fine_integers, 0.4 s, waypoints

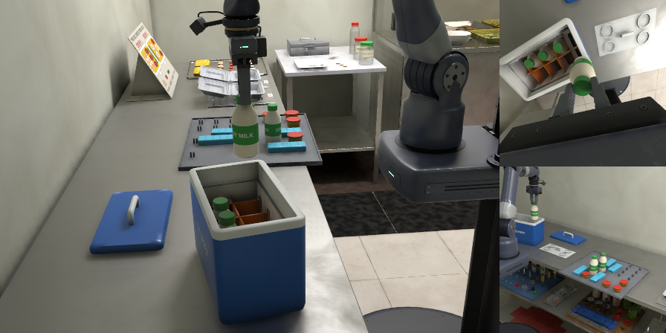R 510 181 335, 0 0 -100, 3 -100 0, 30. Base. Camera 541 1224 629, -3 -92 -39, -100 5 -4
51028,18077,33546,31407,538,-26,3019,0,0,0

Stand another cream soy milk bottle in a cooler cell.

50971,24220,32795,31270,3130,48,2624,0,-12,1
